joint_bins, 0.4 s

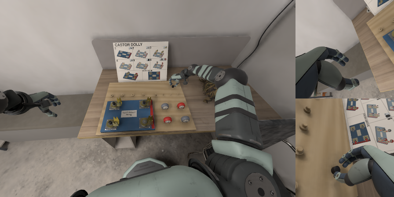R joints 109 32 9 54 -20 -37 -56, 639 -345 36, 0 0 -100, 76 64 0, 21, tips 13 23 104, 20 57 105, 5 57 105, -8 34 55. L joints 168 59 44 130 76 -7 -18, 417 301 251, 0 0 -100, -98 -18 0, 45, tips 12 -10 105, 19 -68 105, 5 -68 106, -8 -34 55. Torso joints 617. Base. Camera 127 -17 593, 60 -14 -79, -22 -97 0

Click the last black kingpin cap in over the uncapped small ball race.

123 128 129 126 127 130 127 40 128 131 128 128 124 128 128 124 129 128 128 128 128 128 128 128 128 128 128 142 128 128 128 128 128 128 128 128 128 128 128 128 128 128 128 128
